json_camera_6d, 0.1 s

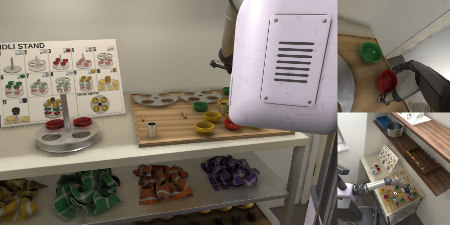R 301 -82 1194, 0 93 36, 85 -19 50, 69, tips 13 -1 104, 20 80 105, 5 80 105, -8 33 55. Base. Camera 384, 0 -94 -35
{"arm": {"position": [0.301, -0.082, 1.194], "rotation": [-0.533, -0.302, 0.790, 0.846, -0.190, 0.498], "gripper": 0.069, "thumb": [0.013, -0.001, 0.104], "index": [0.020, 0.080, 0.105], "middle": [0.005, 0.080, 0.105], "ring": [-0.008, 0.033, 0.055]}, "base": [0.000, 0.000, 0.000]}

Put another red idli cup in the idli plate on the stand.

{"arm": {"position": [0.301, -0.081, 1.194], "rotation": [-0.533, -0.302, 0.790, 0.846, -0.190, 0.499], "gripper": 0.061, "thumb": [0.013, 0.005, 0.104], "index": [0.020, 0.075, 0.105], "middle": [0.005, 0.076, 0.105], "ring": [-0.008, 0.033, 0.055]}, "base": [0.000, 0.000, 0.000]}
